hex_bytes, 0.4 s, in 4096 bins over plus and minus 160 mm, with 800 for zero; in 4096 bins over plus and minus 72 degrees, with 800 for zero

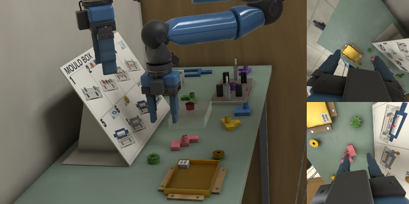R -20 477 1268, 0 100 1, -96 0 28, 48. L -128 258 1046, 0 100 0, -25 0 97, 94. Base. Camera 565, -3 32 95, 99 10 0

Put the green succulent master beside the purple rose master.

C0586594A8008008007C6800800800800800800000800800800
